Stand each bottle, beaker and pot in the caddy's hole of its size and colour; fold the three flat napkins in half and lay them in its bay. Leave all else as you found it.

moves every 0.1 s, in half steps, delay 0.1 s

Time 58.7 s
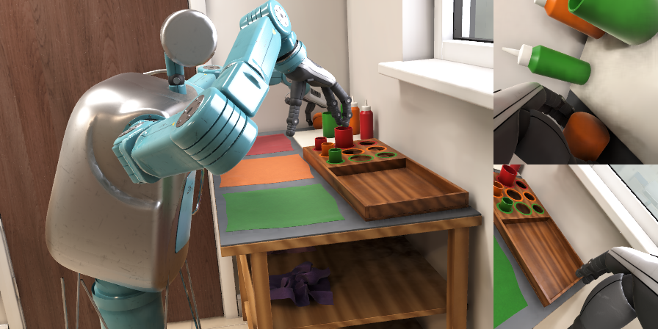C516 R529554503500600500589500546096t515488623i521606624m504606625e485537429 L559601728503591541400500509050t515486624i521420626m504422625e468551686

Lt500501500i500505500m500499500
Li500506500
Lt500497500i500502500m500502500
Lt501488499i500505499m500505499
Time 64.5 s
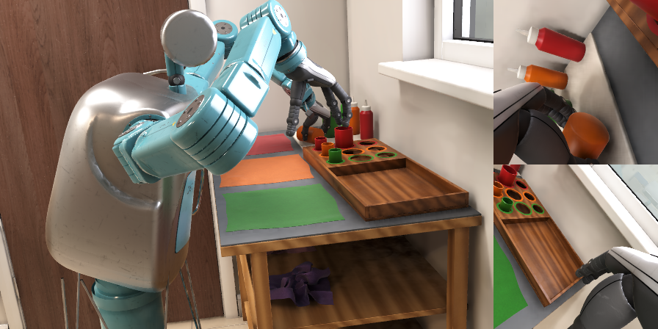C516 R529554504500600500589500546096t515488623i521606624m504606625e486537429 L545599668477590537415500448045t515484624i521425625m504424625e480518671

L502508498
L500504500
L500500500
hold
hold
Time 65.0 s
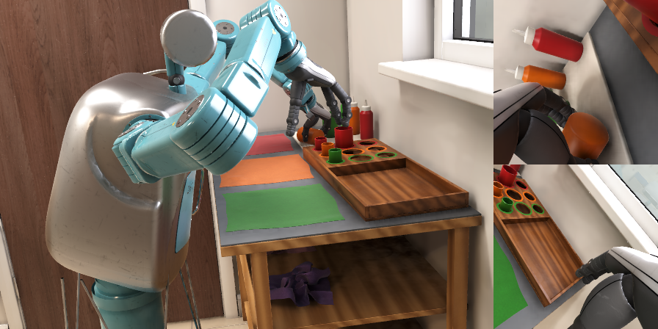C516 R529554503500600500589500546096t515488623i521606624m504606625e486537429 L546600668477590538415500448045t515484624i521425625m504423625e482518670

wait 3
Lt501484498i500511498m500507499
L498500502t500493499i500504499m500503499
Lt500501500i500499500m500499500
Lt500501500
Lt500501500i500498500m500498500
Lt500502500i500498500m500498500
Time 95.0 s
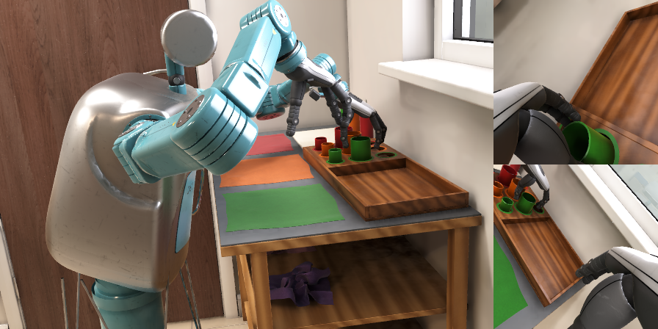C516 R529554503500600500589500546096t515488623i521606624m504606625e486537429 L568587593500600500404500529064t515493624i521414625m504414625e512566659

L499436512502504500500
L498448524506508497500t500497500i500502500m500502500
L502466542508514495500t501494500i500503500
L501482554511520493500t500497500i500502500
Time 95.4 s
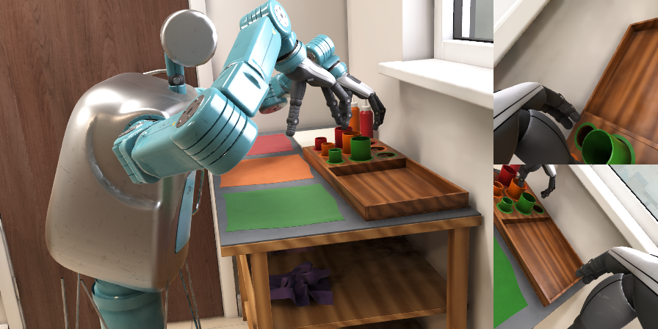C516 R529554503500600500589500546096t515488623i521606624m504606625e486537429 L568575597501600503405500533062t515492624i521415625m504415625e511561660

L500490562511524493500t500494500i500504500m500502500
L500492564511524493500t500501500i500499500m500501500
L502492566513524493500i500499500
L502492566513524491500
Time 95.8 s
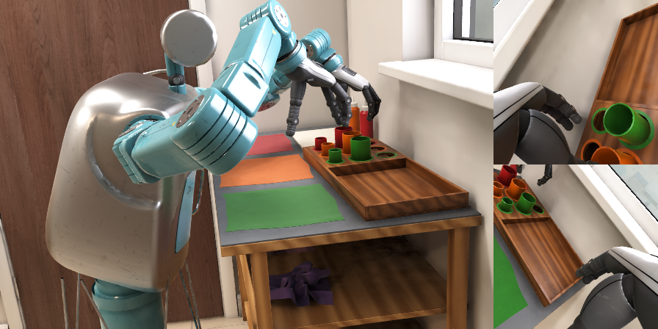C516 R529554504500600500589500546096t515488623i521606624m504606625e486537429 L569572611508599510413502548056t515488624i521417625m504417625e504561667

L500494564513524491500
L500494564513524493500
L500492564513524493500e464490527
L500494566511524493500
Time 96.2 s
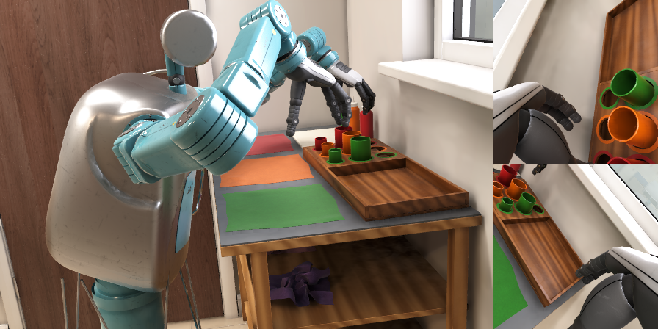C516 R529554503500600500589500546096t515488623i521606624m504606625e486537429 L569571625516597518423501564058t515490624i521416625m504417625e497560674

L504494566511524491500
L506498566511524489500
L510500565509524489500
L510500565507524489500
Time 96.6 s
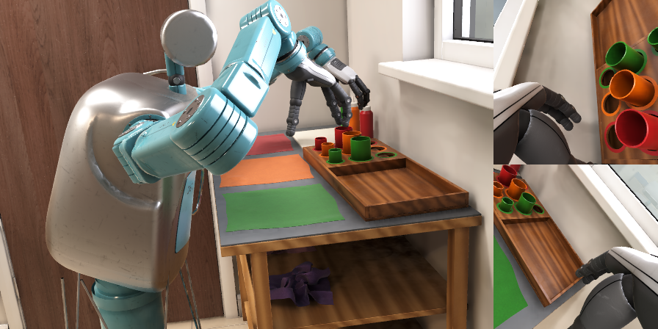C516 R529554503500600500589500546096t515488623i521606624m504606625e486537429 L570570639527594522436501576058t515490624i521416625m504417625e490560678

L512502565507524489500
L512502565507524487500
L512502565507524487500
L512500565509526487500
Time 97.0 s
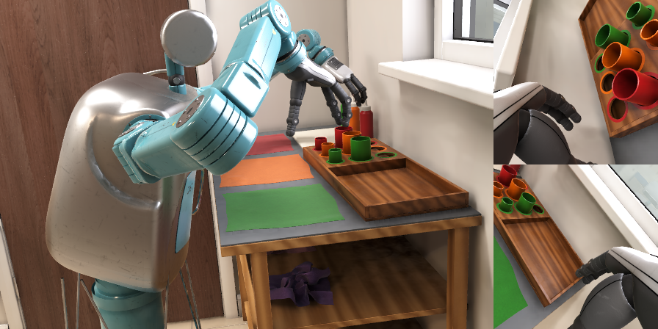C516 R529554503500600500589500546096t515488623i521606624m504606625e486537429 L573570654540590519452502588059t515490624i521416625m504417625e485561680

L512504563509524489500
L513508561507522489500
L518522549505516493500
L523534532504510496500
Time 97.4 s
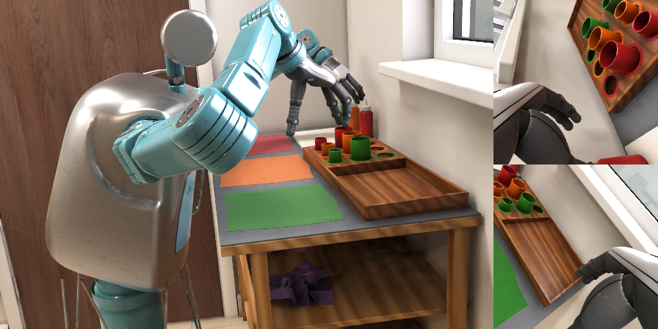C516 R529554503500600500589500546096t515488623i521606624m504606625e486537429 L576571666549586517466501594059t515490624i521416625m504417625e486561680

L520534516
L513524509502502498500
L506512503
hold
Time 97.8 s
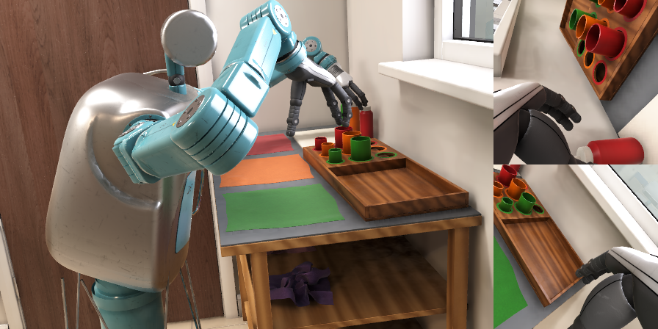C516 R529554503500600500589500546096t515488623i521606624m504606625e486537429 L580577669551585516470500595059t515490624i521416625m504417625e487563679

hold
hold
L502504500
L506508501
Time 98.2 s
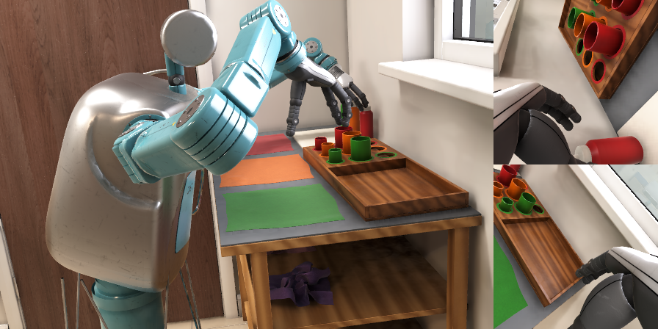C516 R529554503500600500589500546096t515488623i521606624m504606625e486537429 L580578669551585516469500595059t515490624i521416625m504417625e487563679

L510516503
L514524505
L516528505500500502500e510500495
L518528504e511502493
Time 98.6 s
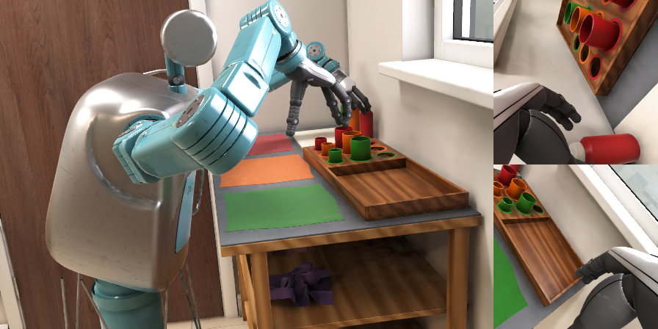C516 R529554504500600500589500546096t515488623i521606624m504606625e486537429 L583582670550585516470500595059t515490624i521416625m504417625e489564678

L518526504
L516526505
L512520505
L508512503
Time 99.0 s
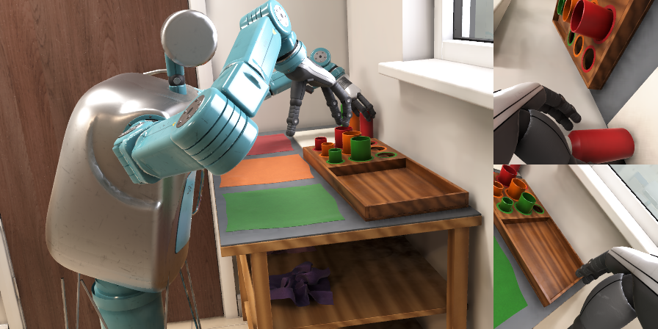C516 R529554504500600500589500546096t515488623i521606624m504606625e486537429 L586587671550585516470500595059t515490624i521416625m504417625e492565676

hold
hold
Lt500497500i500503500m500503500
L500500500t500495500i500505500m500505500
Li500505500m500505500
